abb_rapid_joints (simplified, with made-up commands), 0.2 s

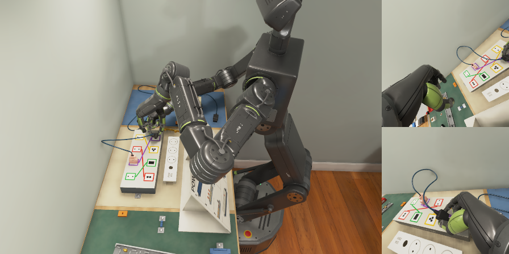R joints 37 6 -59 82 48 -37 52, 455 194 886, -27 76 -59, 95 32 -2, 10, tips 16 30 124, 15 65 125, 6 45 62, -10 43 56, -22 42 51. L joints 122 83 -97 134 75 -103 59, 348 379 1123, -16 18 -97, -94 -34 9, 29, tips 15 -16 124, 15 -77 125, 6 -44 74, -9 -41 66, -21 -39 59. Torso joints 460. Base. Camera -10 941 1768, 26 -67 -70, -93 -37 1
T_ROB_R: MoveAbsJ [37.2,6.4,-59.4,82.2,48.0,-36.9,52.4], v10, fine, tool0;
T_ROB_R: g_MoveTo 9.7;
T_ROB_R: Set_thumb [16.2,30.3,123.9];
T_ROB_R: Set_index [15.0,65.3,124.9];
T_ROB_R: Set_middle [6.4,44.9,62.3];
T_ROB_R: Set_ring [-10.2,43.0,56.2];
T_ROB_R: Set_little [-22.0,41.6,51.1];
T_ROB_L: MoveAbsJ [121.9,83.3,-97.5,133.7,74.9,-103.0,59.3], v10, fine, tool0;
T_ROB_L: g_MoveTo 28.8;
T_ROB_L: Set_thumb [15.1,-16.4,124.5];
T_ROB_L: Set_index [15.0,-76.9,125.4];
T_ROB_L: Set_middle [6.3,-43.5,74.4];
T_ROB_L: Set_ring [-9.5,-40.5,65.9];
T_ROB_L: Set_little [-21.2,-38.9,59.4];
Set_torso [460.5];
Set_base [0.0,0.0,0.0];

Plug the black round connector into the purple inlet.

T_ROB_R: MoveAbsJ [36.8,6.1,-59.2,82.2,46.9,-37.3,53.3], v20, fine, tool0;
T_ROB_R: g_MoveTo 0.0;
T_ROB_R: Set_thumb [20.1,67.6,105.6];
T_ROB_R: Set_index [23.1,27.1,104.9];
T_ROB_R: Set_ring [-10.7,42.6,55.7];
T_ROB_R: Set_little [-21.4,40.8,51.7];
T_ROB_L: MoveAbsJ [121.9,83.3,-97.5,133.7,74.9,-103.0,59.4], v10, fine, tool0;
T_ROB_L: Set_thumb [15.1,-16.0,124.5];
T_ROB_L: Set_index [15.0,-77.2,125.5];
T_ROB_L: Set_middle [6.3,-43.5,74.9];
T_ROB_L: Set_ring [-9.5,-40.6,65.8];
T_ROB_L: Set_little [-21.1,-39.2,58.9];
Set_base [0.0,-0.1,0.0];
